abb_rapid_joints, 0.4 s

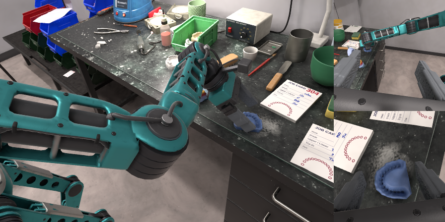R joints 52 34 -63 72 17 -89 -82, 583 -366 36, 31 -60 -73, -89 -46 0, 85. L joints 25 28 10 136 -76 88 -25, 328 116 365, 16 -96 -25, -98 -12 -14, 94. Torso joints 178. Camera 136 -576 501, 47 57 -68, 70 -70 -10
T_ROB_R: MoveAbsJ [52.0,33.8,-62.9,71.7,17.0,-88.7,-82.5], vmax, fine, tool0;
T_ROB_R: g_MoveTo 84.7;
T_ROB_L: MoveAbsJ [24.8,27.9,10.5,135.7,-76.5,87.9,-25.2], vmax, fine, tool0;
T_ROB_L: g_MoveTo 94.0;
Set_torso [177.7];

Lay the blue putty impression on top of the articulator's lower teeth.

T_ROB_R: MoveAbsJ [51.2,32.7,-63.4,69.2,16.2,-86.6,-81.8], vmax, fine, tool0;
T_ROB_R: g_MoveTo 78.7;
